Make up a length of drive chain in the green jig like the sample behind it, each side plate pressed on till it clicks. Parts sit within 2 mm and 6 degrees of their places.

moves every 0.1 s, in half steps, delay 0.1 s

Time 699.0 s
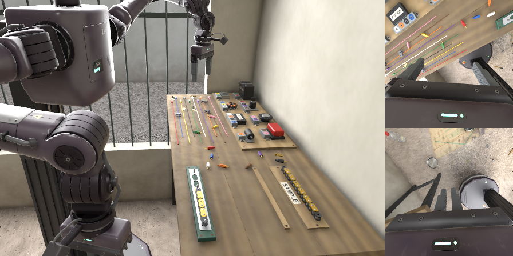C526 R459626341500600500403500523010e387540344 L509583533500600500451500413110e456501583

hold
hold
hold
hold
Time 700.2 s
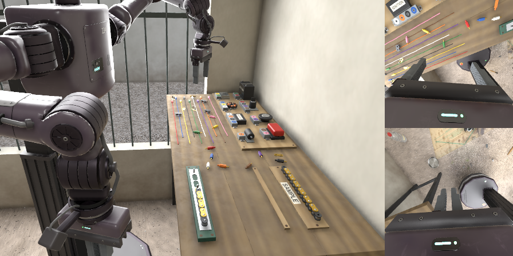C526 R459618341500600500403500524010e387536344 L509587536499600500464500407087e456503585

R509470516e516474497 L498514518500486500500e497514509
R510470514e515476499 L496514518499486497500
R508470513e515478501 L494516517501484498500
R511472516e517480499 L496516518500482500481
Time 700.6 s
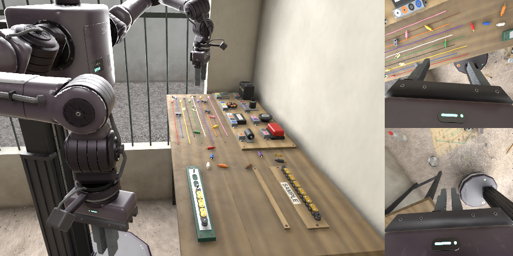C526 R461613344500600500403500523010e389532344 L509590539500600500473500404084e455505587

R515480524e526486498 L497518520500480500500
R521484530e528488497 L499520521500480500500
R525486534e528490497 L497522522500480500500
R523486531e528492497 L497522522500478500500
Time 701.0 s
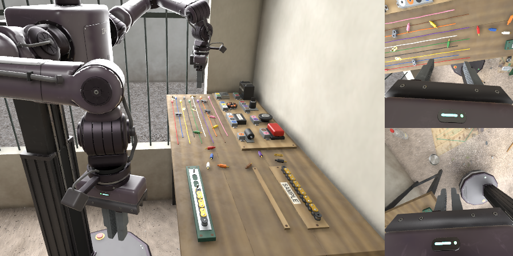C526 R465609349500600500403500523010e393527344 L508594543500600500488500401065e454509589

R523486531e528490497 L497522522500478500481
R525492534e535474501 L496524524500476500500e497528514
R527498539e544450508 L496524526501474498500e495536515
R530498542e550434515 L497526527500474500500e494528513
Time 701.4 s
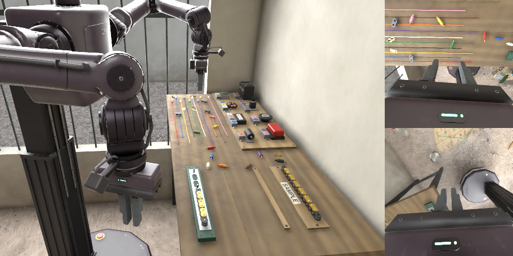C526 R471607356500600500403500524010e400524344 L508600548500600500506500400046e452514592

R532496544e554434520 L497528527500474500481
R541496554e568440525 L497536535500464500500e490536516
R553498568 L495548547500452500485e485556520
R550500565 L495556553500446500500e481558519
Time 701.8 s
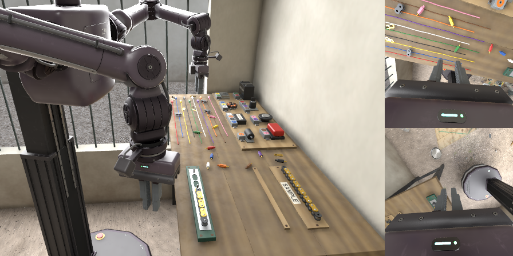C526 R480606368500600500403500523010e412510348 L508607555499600500532500405020e450521596

R536498550 L496558556501444498500e478550516
R519498525 L495556553501444498500e478540514
R502498507 L493552552501444498500
L492550554500444500500
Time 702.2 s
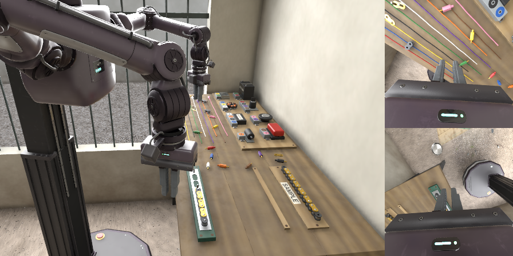C526 R487606377500600499403500523010e424504353 L507622569500600500572500431017e443535600

L496548556500444500500
R499500497 L497546560501444498500
L495542566501444498500
L494534570502444501500
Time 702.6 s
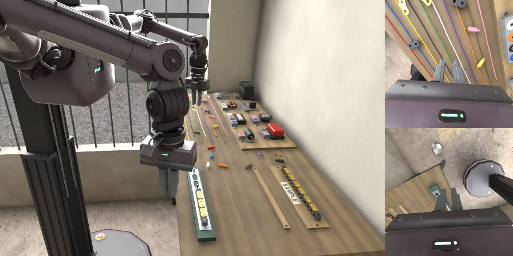C526 R487607377500600500403500523010e424504353 L506633582500600500595500468017e439538601

L495526572502444501500
L495516572501446498500
L494508574501446498500
L495504572500448500500
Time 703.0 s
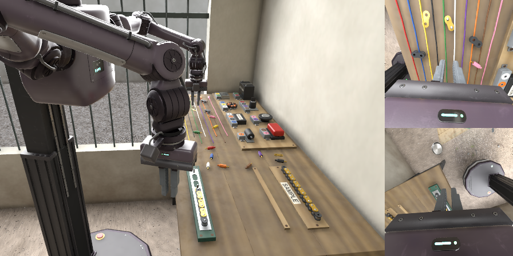C526 R487606377500600500403500523010e424504353 L505637597500600500600500505017e437539602

L494504568500452500500
L496506556500458500500
L495510547502464501500
L497514533502470501500
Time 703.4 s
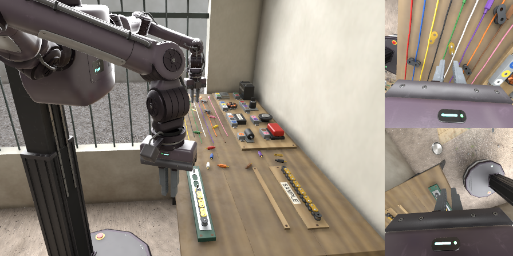C526 R487606377500600500403500523010e424504353 L504639611500600499592500540017e437539602

L497516522501478498500
L496514511501486498500
L497512503500490500500
L498506499
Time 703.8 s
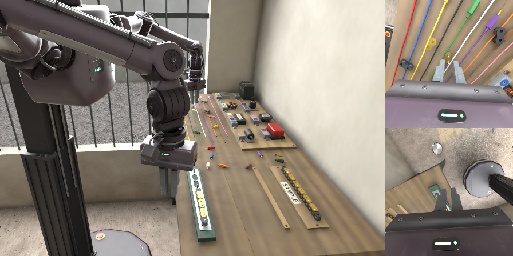C526 R487606377500600500403500523010e424504353 L504643616500600500584500554017e439539601

hold
hold
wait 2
R497500497
R498500493 L497496495
